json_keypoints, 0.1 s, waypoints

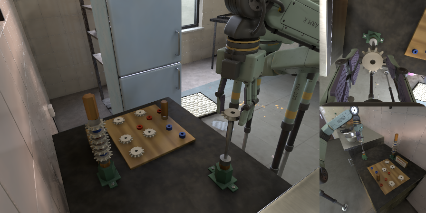R 685 139 245, 0 0 -100, 2 -100 0, 53. Base. Camera 1101 343 525, -57 -64 -51, -73 69 -5
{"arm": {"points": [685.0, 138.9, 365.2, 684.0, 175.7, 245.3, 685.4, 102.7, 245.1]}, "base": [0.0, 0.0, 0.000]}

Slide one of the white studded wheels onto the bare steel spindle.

{"arm": {"points": [684.9, 137.3, 346.7, 684.0, 173.3, 226.8, 685.4, 102.1, 226.6]}, "base": [0.7, -1.1, 0.001]}
